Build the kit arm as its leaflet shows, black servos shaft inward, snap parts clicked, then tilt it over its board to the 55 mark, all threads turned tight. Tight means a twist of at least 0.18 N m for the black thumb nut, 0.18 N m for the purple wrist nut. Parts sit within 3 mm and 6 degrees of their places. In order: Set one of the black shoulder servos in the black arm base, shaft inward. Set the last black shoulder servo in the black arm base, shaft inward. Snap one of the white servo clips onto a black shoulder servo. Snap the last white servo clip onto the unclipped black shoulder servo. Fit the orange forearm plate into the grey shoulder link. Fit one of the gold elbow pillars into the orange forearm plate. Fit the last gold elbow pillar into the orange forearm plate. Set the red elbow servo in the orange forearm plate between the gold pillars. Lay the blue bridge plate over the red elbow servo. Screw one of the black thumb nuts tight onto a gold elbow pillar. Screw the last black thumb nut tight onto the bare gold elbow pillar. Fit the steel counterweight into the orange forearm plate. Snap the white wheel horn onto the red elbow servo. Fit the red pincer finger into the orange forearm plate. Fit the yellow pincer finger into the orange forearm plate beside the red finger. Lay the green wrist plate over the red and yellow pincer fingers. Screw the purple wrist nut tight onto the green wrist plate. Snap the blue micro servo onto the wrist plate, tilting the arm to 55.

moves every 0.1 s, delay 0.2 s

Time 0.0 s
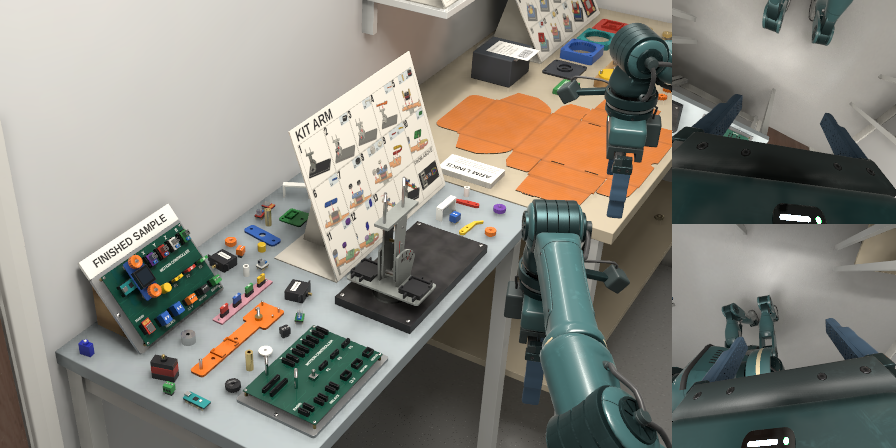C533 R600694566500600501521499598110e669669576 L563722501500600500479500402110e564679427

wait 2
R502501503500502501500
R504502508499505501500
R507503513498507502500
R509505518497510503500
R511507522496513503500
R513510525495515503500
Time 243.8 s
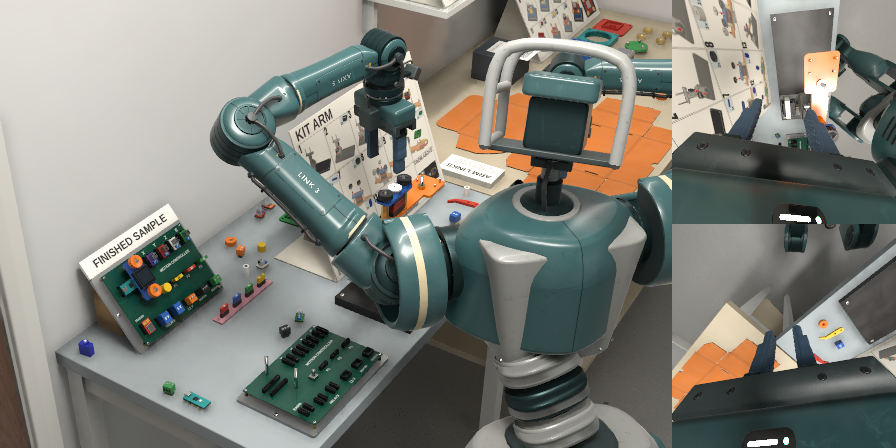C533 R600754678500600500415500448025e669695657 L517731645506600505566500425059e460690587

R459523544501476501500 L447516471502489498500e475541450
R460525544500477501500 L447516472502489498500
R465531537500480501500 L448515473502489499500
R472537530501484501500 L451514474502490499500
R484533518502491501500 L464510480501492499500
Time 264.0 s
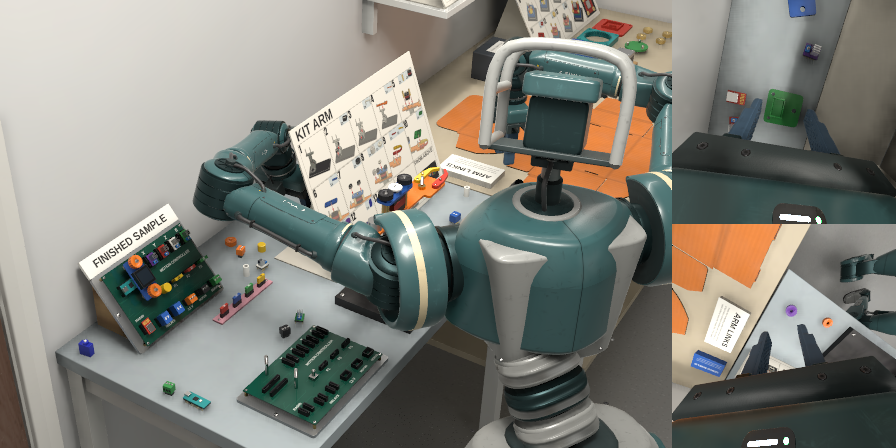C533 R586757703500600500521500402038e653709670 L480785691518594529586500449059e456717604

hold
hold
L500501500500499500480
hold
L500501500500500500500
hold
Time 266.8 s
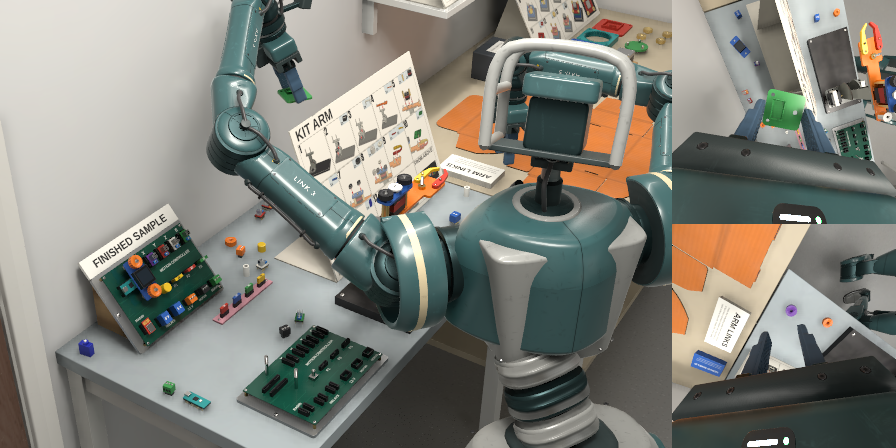C533 R586757703500600500521500402038e653708669 L486706668532594511533500406051e464691597

L551512474499530500500e500500502
L551520478499528499500e501503506
L550526480499527499500
L549528481499527499500
L545528483499524500500
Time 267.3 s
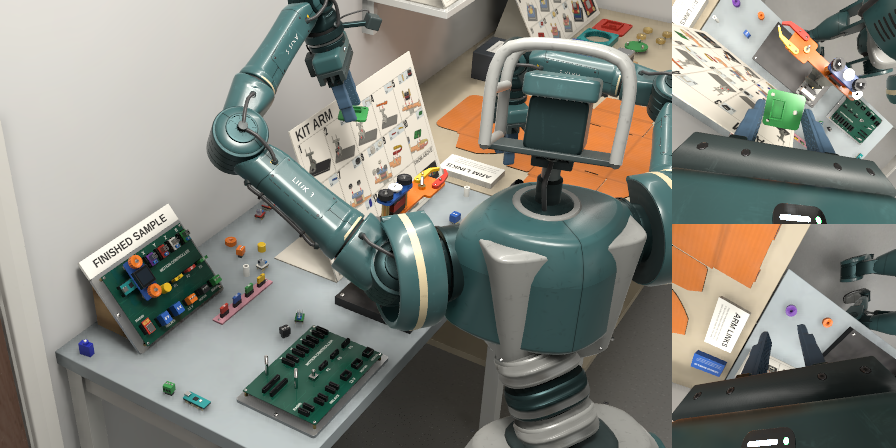C533 R586757703500600500521500402038e653708669 L513712654533594492477499403051e464691598

L540528486499521500500
L529524490500515499500
L518517493500509499500e503502506
L509511496500504499500
L503506499
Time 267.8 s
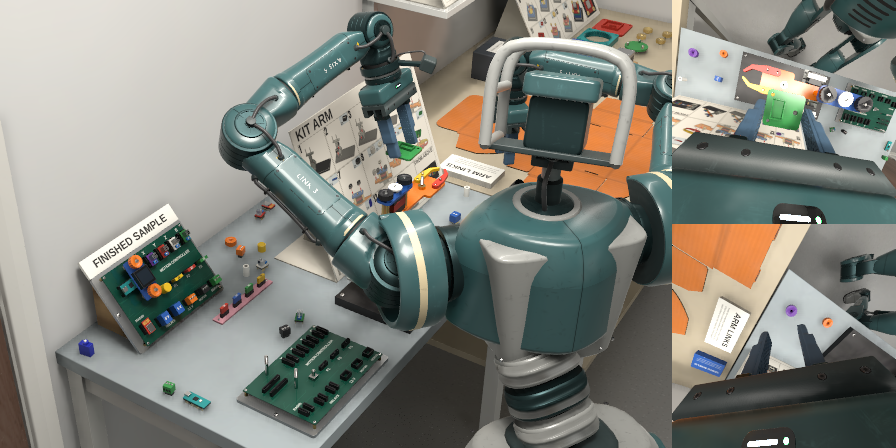C533 R586757703500600500521500402038e653708669 L532725647528594481446499416051e467693606

L500504501500500500500
L499502501
hold
hold
L500500500
hold
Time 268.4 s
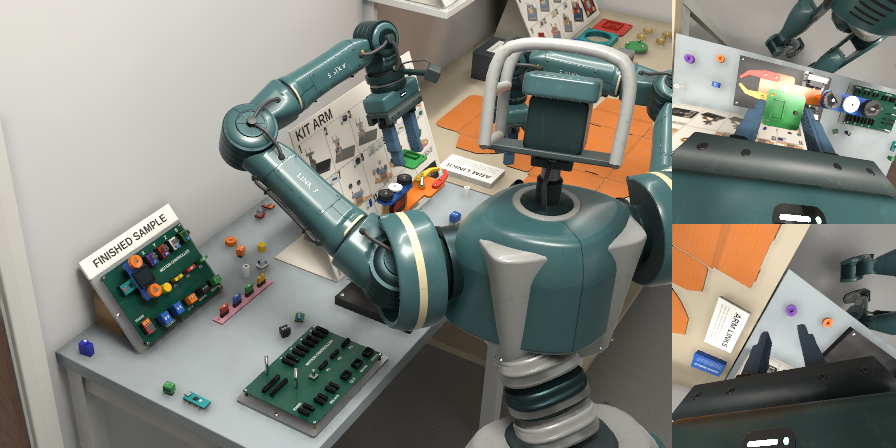C533 R586757703500600500521500402038e653708669 L532727647528594480445499416051e467694606

hold
L509503500
L518506500
L520509500499499500500
L517510499
L509510499
L503508500
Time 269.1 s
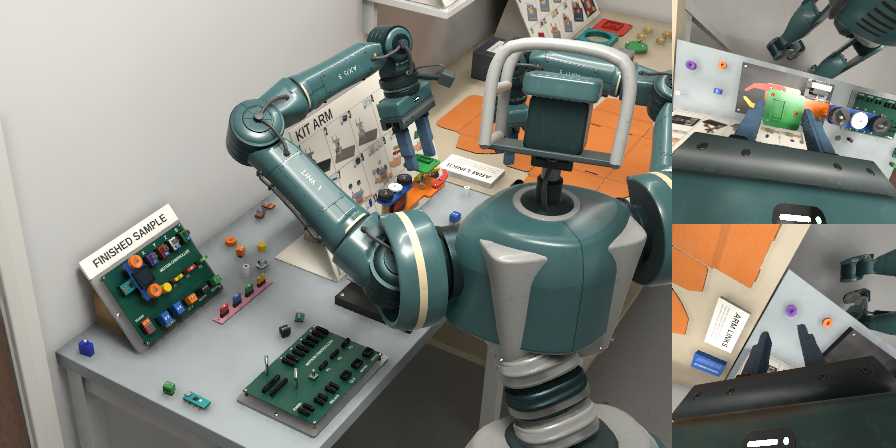C533 R586757703500600500521500402038e653708669 L540730647528594480446498416051e470694610

L500507500
L500507500
hold
hold
hold
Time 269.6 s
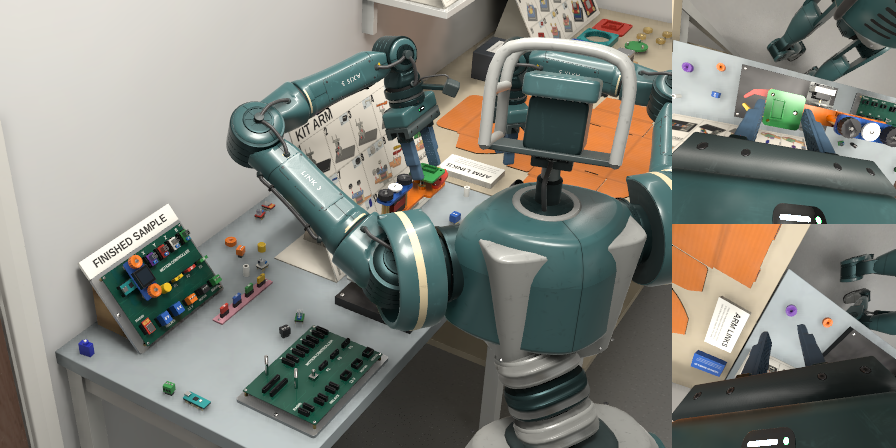C533 R586757703500600500521500402038e653708669 L541734647528594480446498416051e469695610

L500505500
L500510500
L500511500
L500507500e499500499
L499503500
L499501500
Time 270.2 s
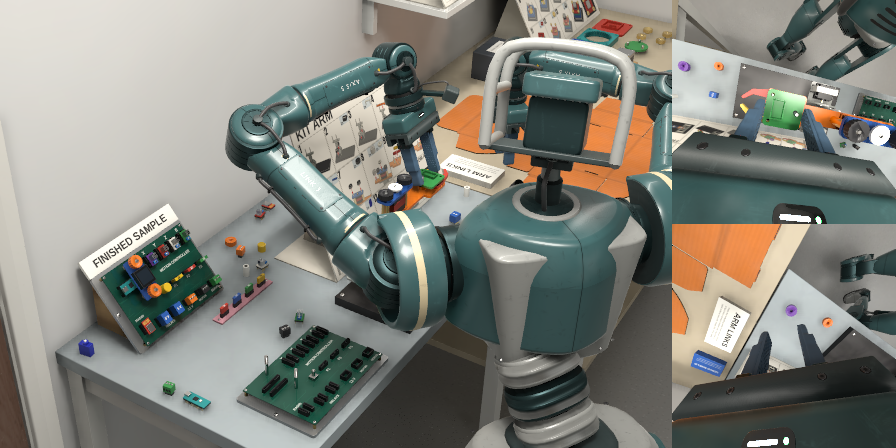C533 R586757703500600500521500402038e653708669 L541738647528594480446498416051e469697610

hold
hold
L500501500500500500510
L500501500500500500508
hold
hold
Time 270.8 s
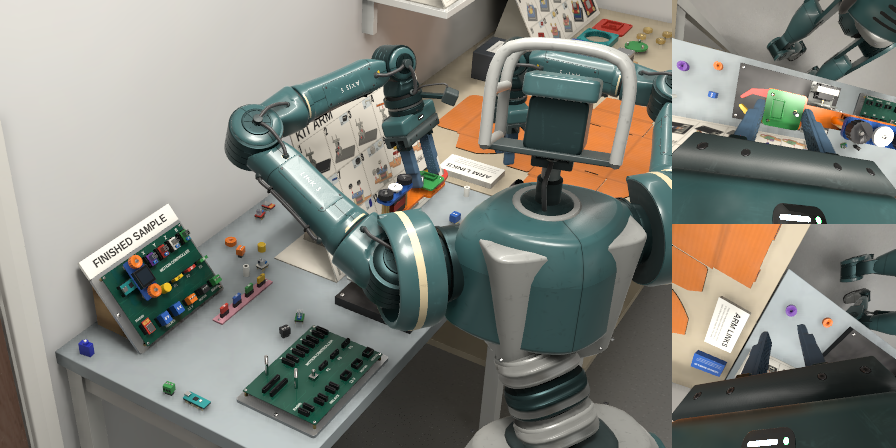C533 R586757703500600500521500402038e653708669 L541738647529594480446498416061e469696610

L500500500
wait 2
R500505500500493500500 L500487500
R500512499500484500500 L498473499500499500513
R500520498500475500500 L490462496501494501500
R499525498500468500500 L481460492501488502500e494484478
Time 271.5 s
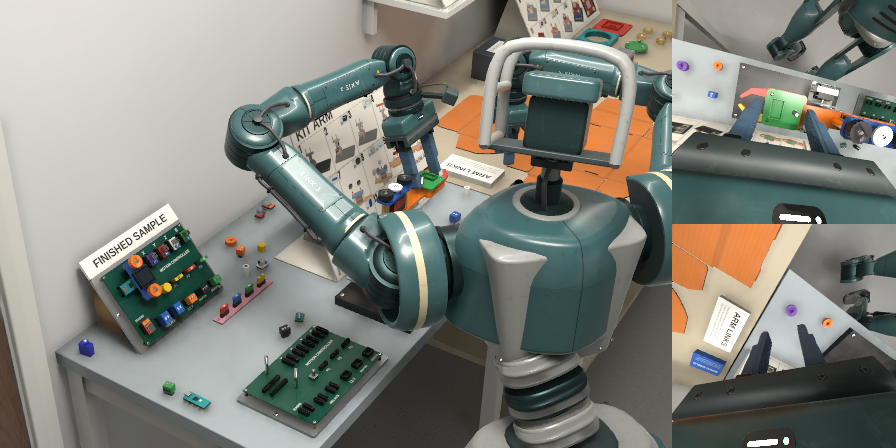C533 R586758703500600500528500404038e653709670 L541734647529594480446498416059e469695610

R498527498500465500500 L478473491501486501500e490489475
R499528498500464500500 L479489492500487501500
R499528499500465500500 L484499494500490501500
R499527499500466499500 L486502495500491501500
R499521499500473499500 L479505492500486502500
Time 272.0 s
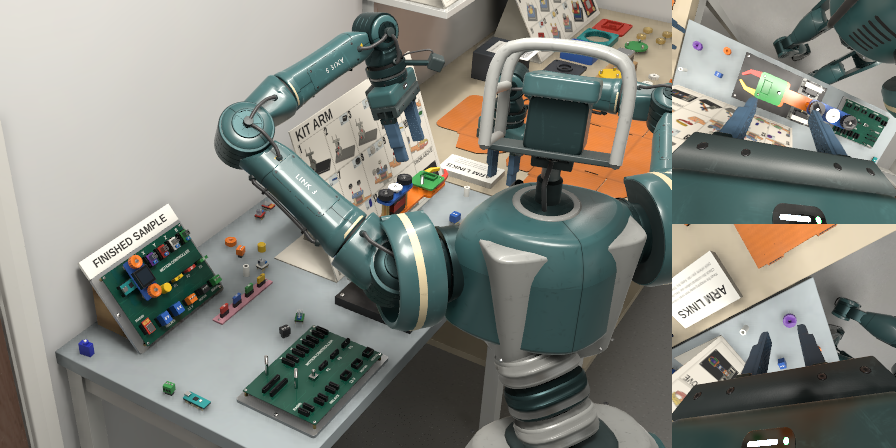C533 R586772702499600500578501437038e654717671 L531721643530594487465499406072e464691598

R499514499500482500500 L468508488501479503500
R499508499500491500500 L456514483501472503500
R500504500500497500500 L449520480500467503500e474525448
L445526479500463504500e478530446
L445527479499463505500
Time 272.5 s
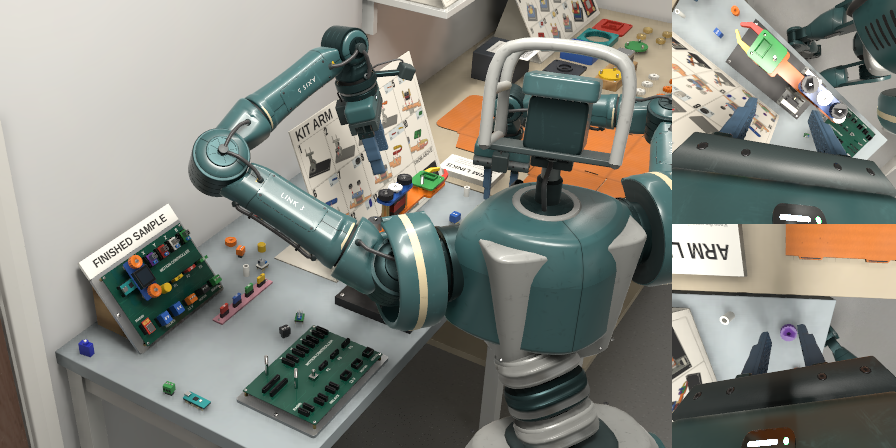C533 R585781701500600500595500469038e654721672 L514726637529596500503499400072e453700579

L445528479498463504500
L445528479498463504500
L449525479498466504500
L454522481497470504500
L465517486497477503500
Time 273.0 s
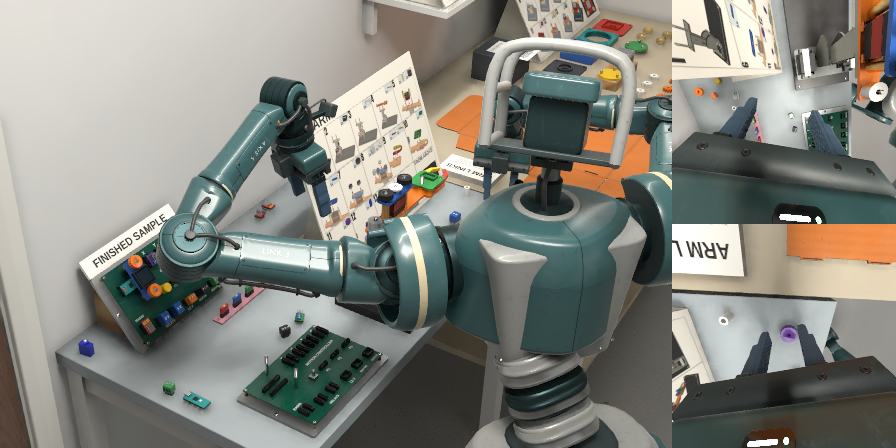C533 R585781701500600500595500469038e654721672 L485741624517598514566499425072e447721554

L477511491498485502500
L489505496499493501500
hold
L499500500500500501500
hold
